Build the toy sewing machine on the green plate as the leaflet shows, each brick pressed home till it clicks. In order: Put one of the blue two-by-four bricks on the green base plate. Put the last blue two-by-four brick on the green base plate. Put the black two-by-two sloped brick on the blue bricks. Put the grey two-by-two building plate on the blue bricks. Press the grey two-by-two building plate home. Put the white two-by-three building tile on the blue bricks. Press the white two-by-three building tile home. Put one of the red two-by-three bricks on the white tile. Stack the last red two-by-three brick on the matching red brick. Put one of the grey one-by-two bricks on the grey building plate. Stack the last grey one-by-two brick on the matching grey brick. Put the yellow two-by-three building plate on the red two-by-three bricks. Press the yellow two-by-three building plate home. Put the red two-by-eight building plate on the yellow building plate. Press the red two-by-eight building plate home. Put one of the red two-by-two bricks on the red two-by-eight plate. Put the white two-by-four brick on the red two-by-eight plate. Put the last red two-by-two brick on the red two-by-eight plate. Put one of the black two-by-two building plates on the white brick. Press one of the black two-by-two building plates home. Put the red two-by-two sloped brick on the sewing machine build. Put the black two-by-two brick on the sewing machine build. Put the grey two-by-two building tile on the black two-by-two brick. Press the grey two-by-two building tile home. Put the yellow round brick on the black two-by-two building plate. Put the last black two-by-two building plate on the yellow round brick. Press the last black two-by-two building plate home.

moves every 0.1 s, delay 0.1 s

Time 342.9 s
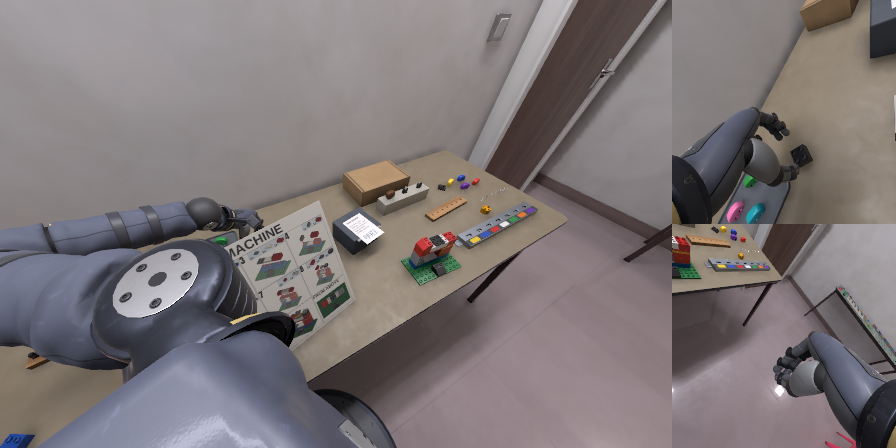C546 R621581230501600500567499574000t516542623i524552626m506549625r490542560l478540554e604548134 L438628362500600499481499402047t515484625i523422625m507422626r490460566l479461559e383553281 E546546

R513494475500506501500
R507496486500503500500
hold
hold
Rt500502500
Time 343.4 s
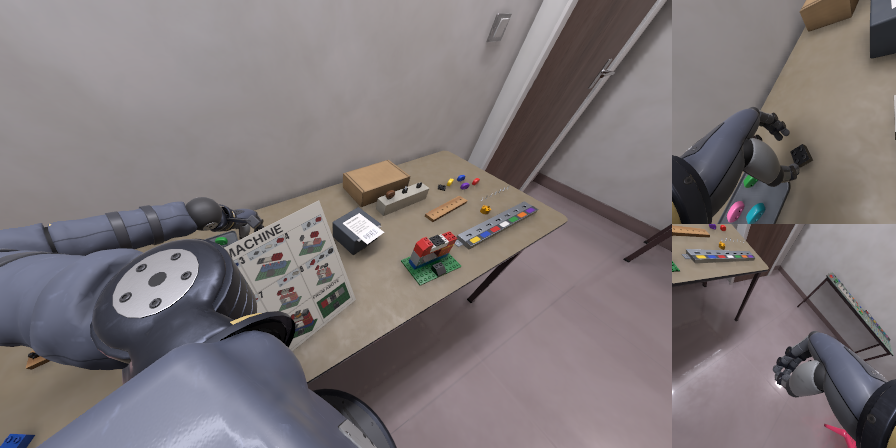C546 R625579221500600500573500569000t516542623i524551625m506549625r490541560l478540555e595547125 L438628361500600499481499402047t515484625i523422625m507422626r490460566l479461559e383552281 E546546

hold
hold
Rt500503499m500499499 L499511500
L499521500e501515501
L499523500e501517500
L499520500501499500500e501512501
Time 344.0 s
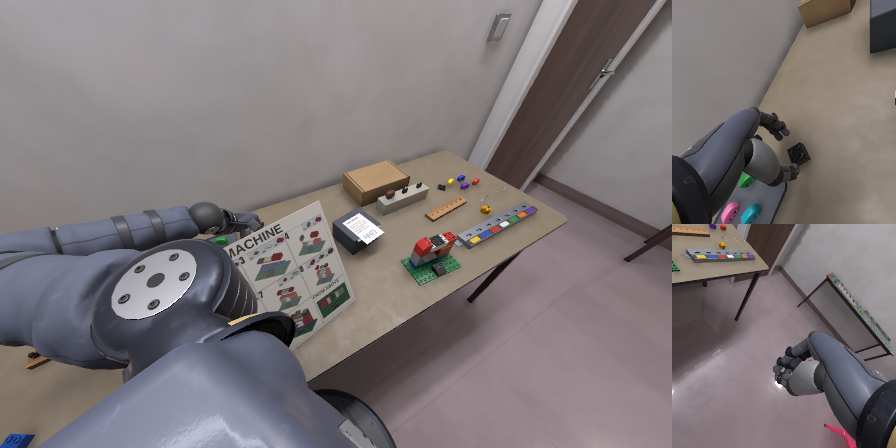C546 R625579221500600500573500569000t516543623i524552625m506549625r490542560l478540555e595547126 L438633362500600499481499402047t515484625i523422625m507422626r490460566l479461559e383555281 E546546

L499516500e501508502
L500511500e502506504
L500506500e501503502
Le500502499
hold
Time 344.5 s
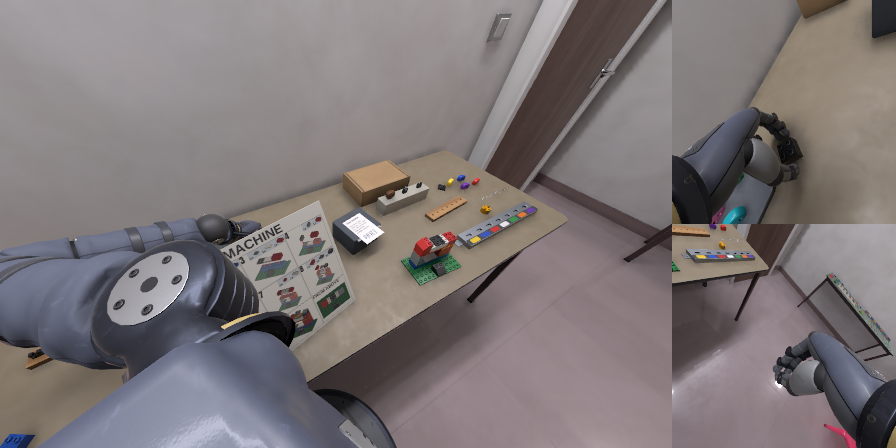C546 R625579221500600500573500569000t516543623i524552625m506549625r490542560l478540555e595547126 L437641362500600500482500402047t515484625i523422625m507422626r490460566l479461559e384560282 E546546

Lt500496500i500504500m500505500
Lt500495500i500505500
Lt500495500i500505500m500506500
Lt500495500i500505500m500506500
Lt500496500i500505500m500506500
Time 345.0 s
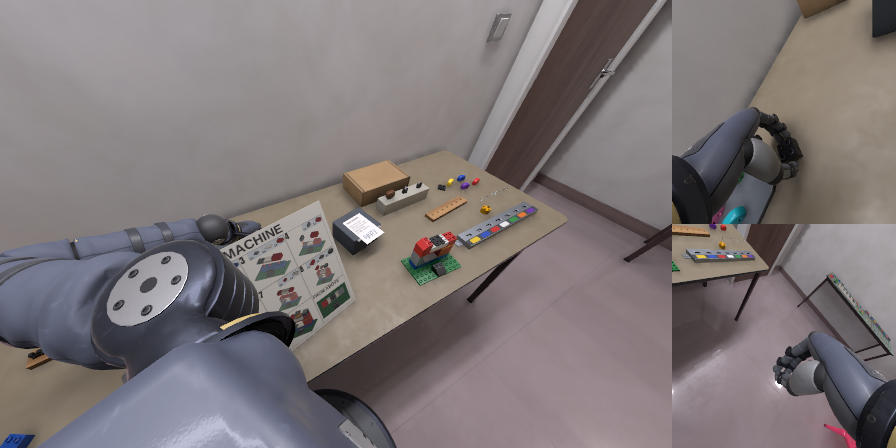C546 R625579221500600500573500569000t516543623i524552625m506549625r490542560l478540555e595547126 L437641362500600500482500402038t515480625i523427625m507427626r490460566l479461559e384560282 E546546

Lt500496500i500505500m500506500
Lt500495500i500505500m500506500
Lt500500499i500505500m500501500
Lt500495499i500502500m499503499
Lt501486497i499504498m499506497r500500498l500500498
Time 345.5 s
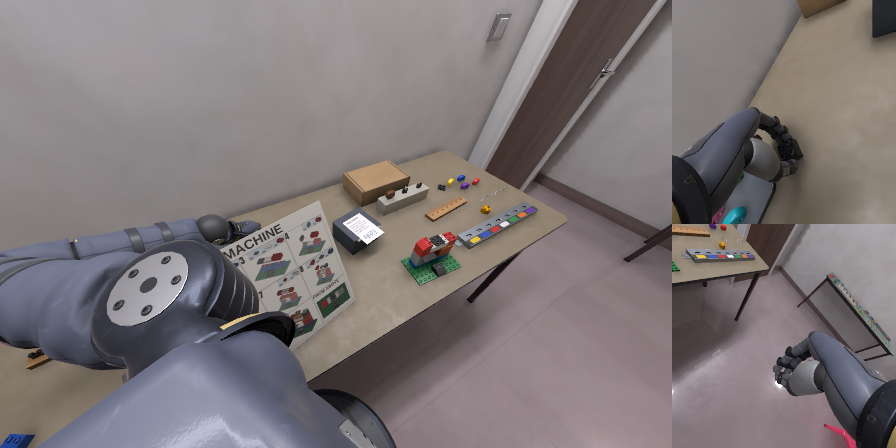C546 R625579221500600500573500569000t516543623i524552625m506549625r490542560l478540555e595547126 L437641362500600500482500402029t515477625i524433626m507433626r490460566l479461559e384560282 E546546

Lt502478494i499507497m499509496r500500497
Lt502478494i499509497m500510496r500500497l501500497
Lm500511496r500500497
Lr500500497l501500498
Lr500500497l500500498
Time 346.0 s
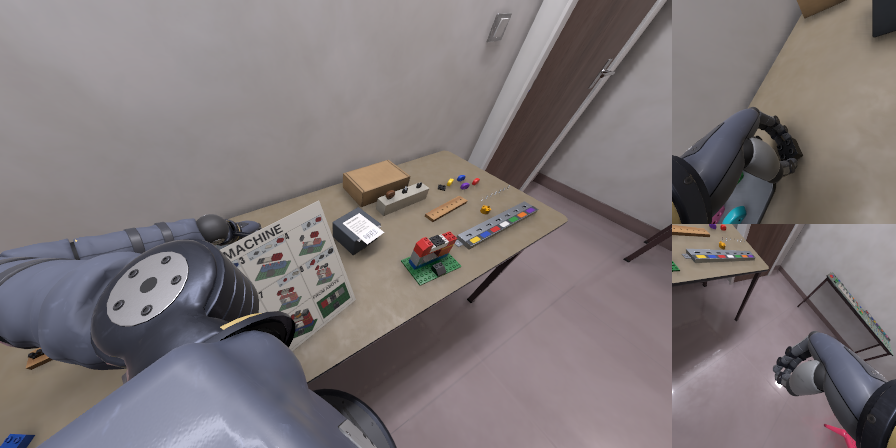C546 R625579221500600500573500569000t516543623i524552625m506549625r490542560l478540555e595547126 L437641362500600500482500402026t515475624i524433625m507434625r490460562l479461556e384560282 E546546

Lr500500497l500500498
hold
L500497500r500499498l500499498
L500483500
L500467499499499500500
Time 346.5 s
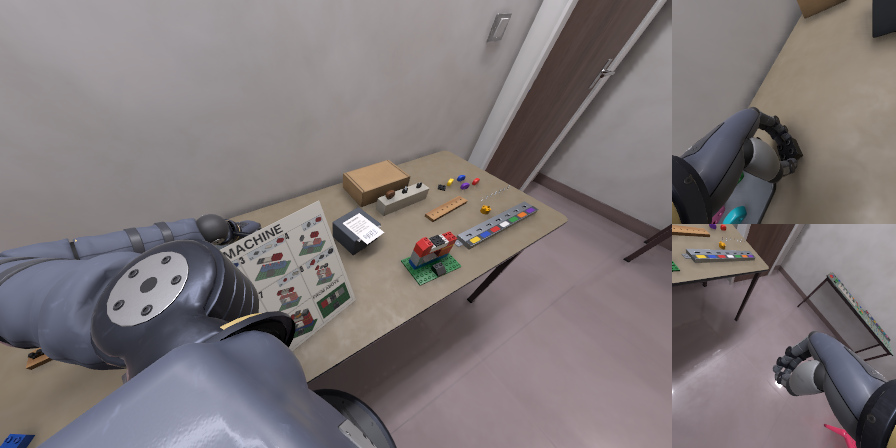C546 R625579221500600500573500569000t516543623i524552625m506549625r490542560l478540555e595547126 L437640362500600500482500402026t515475624i524433625m507434625r491460559l479460553e384560282 E546546

L500454499500498500500t501480494r499499499l500499499e498478492
L500448500500497500500e498482489
L501446500500496500500e498484491
Re500501499 L502446501500496500500r500499499l500499499e500484494
L506447503500496500500e501487501
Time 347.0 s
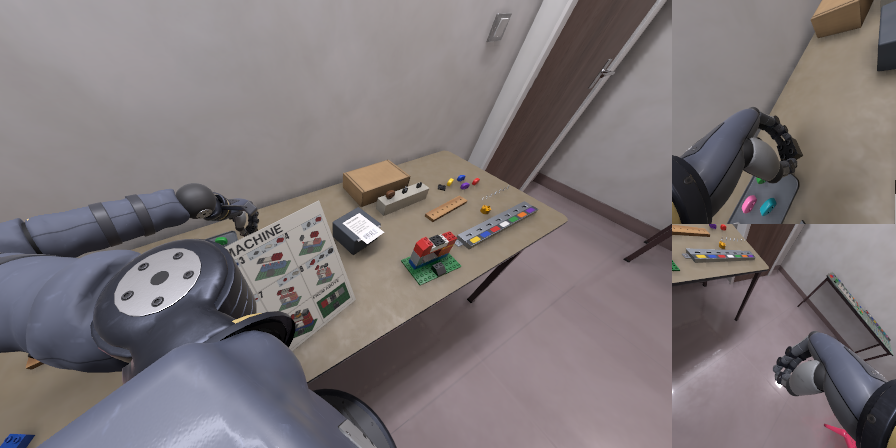C546 R625579221500600500573500569000t516543623i524552625m506549625r490542560l478540555e595548126 L437619362500600500486500401026t515475624i524433625m507434625r490459557l478459552e383549277 E546546

L511449505499496500500e502490512
L522455510499496500500e504494529
L532463516500496500500e508497545
L541475520500496500500e512497555
L546485522500496500500e519499562
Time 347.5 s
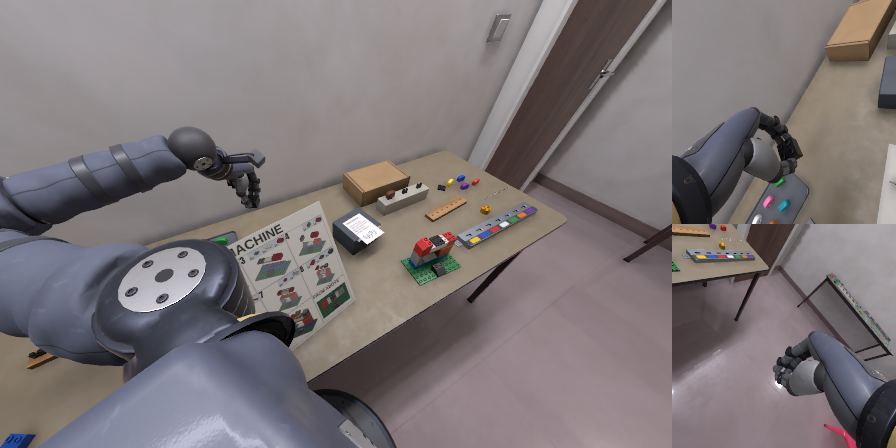C546 R625579221500600500573500569000t516543623i524552625m506549625r490542560l478540555e595548126 L445592365500600500494500400026t515475624i524433625m507434625r490458556l478458551e384545288 E546546

R501500500 L549493523500496500500e524503563
L549498523501495500500e532504562
L549500523500495500500
L550500523500496500500
L550500522500496500500
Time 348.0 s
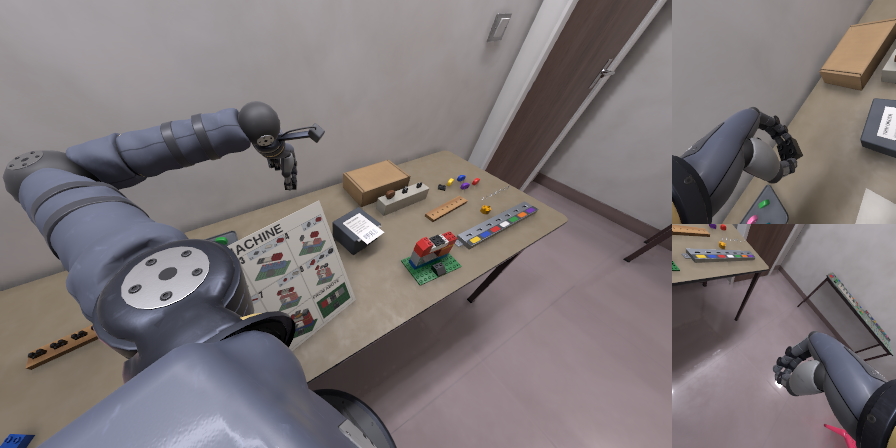C546 R625579221500600500573500569000t516543623i524552625m506549625r490542560l478540555e595548125 L473586378500600499503499400026t515475624i524433625m507434625r490458556l478458551e399546321 E546546

L550500522501496500500
L550500520501496500500
L551501516500496500500
L553500511500496500500e552504529
L554499505501496500500
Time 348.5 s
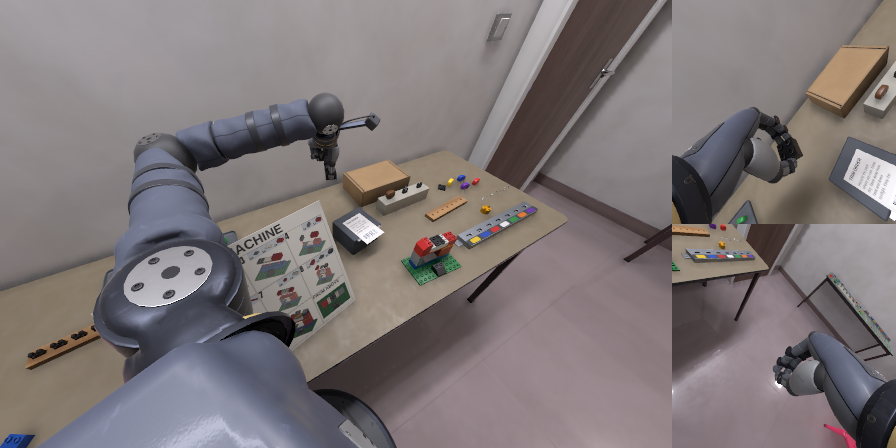C546 R625579221500600500573500569000t516543623i524552625m506549625r490542560l478540555e595548125 L501586389500600499511499401026t515475624i524433625m507434625r490458556l478458551e426550344 E546546

L553499497501496500500
L553500490500496500500
L551500484500496500500
L550500479501496500500
L548500476501496499500e549498503
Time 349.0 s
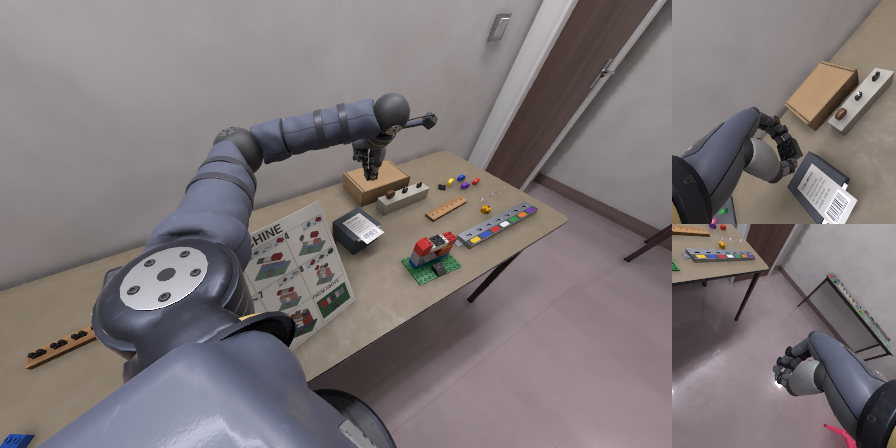C546 R625579221500600500573500569000t516543623i524552625m506549625r490542560l478540555e595548125 L530586386500600499519499402026t515475624i524433625m507434625r490458556l478458551e455552353 E546546

L548500474500496499500e547491500
Re500499500 L547499474500496500500e549484496
L547499473500496500500e548478493
Re500500500 L548501473500497500500e550473488
L547503474500496500500e549475484
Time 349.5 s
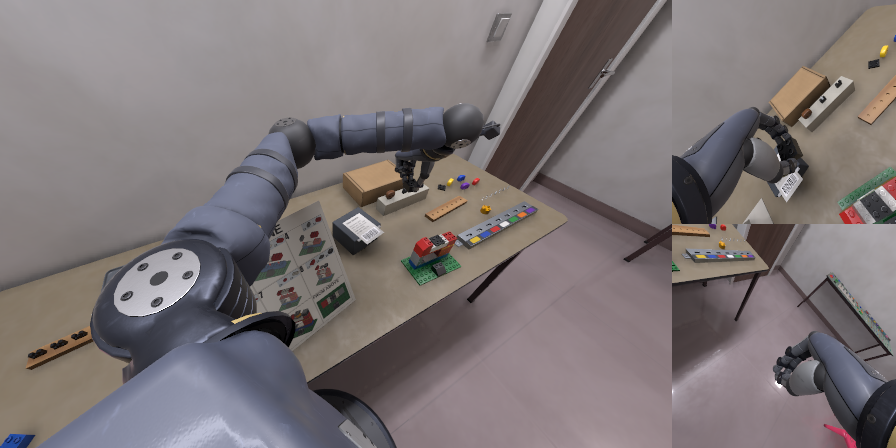C546 R625580221500600500573500569000t516543623i524552625m506549625r490542560l478540555e595548125 L556586371500600500526500404026t515475624i524433625m507434625r490458556l478458551e482547352 E546546

L546507475500496500500e549484480
L544514476500496500500e546499479
L537528480500496500500e540514480
L529538484500496499500e534519482
L519543490500496499500
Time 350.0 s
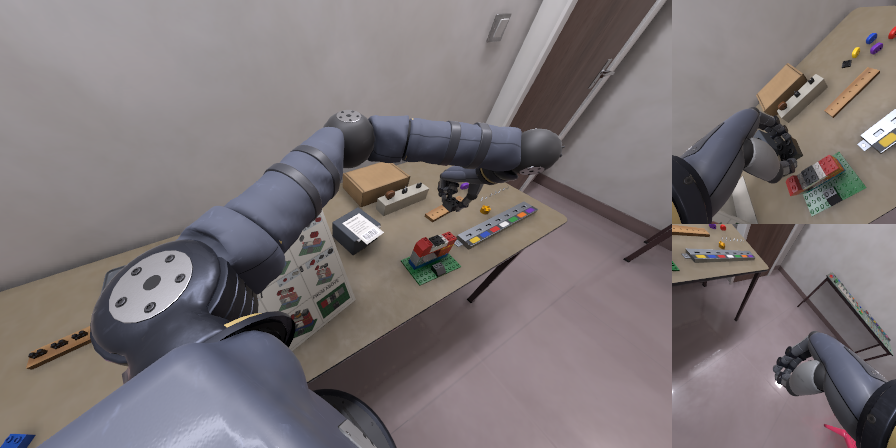C546 R625579221500600500573500569000t516543623i524552625m506549625r490541560l478540555e595548126 L580593358499600500534500406026t515475624i524433625m507434625r490458556l478458551e508542341 E546546

L510541494500497499500
L503533498
L501523500500499500500
L500511500
hold
